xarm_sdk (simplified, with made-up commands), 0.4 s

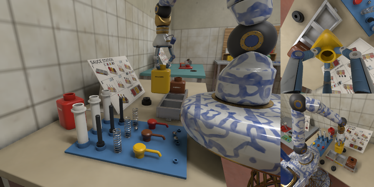R 363 -230 229, 1 0 -100, 97 26 0, 39, tips 0 -27 146, 24 15 146, -24 14 146. Base. Camera 186 525 314, 35 -89 -29, -93 -36 -2
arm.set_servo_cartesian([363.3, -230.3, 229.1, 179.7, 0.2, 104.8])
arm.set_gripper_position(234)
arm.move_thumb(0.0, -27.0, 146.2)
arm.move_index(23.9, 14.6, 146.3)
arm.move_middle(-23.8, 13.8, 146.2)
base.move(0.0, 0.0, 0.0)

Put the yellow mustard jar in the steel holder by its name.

arm.set_servo_cartesian([301.0, -285.3, 214.0, 180.3, -0.1, 102.0])
arm.set_gripper_position(146)
arm.move_thumb(0.0, -14.0, 141.7)
arm.move_index(8.3, 4.6, 139.8)
arm.move_middle(-8.6, 5.2, 139.6)
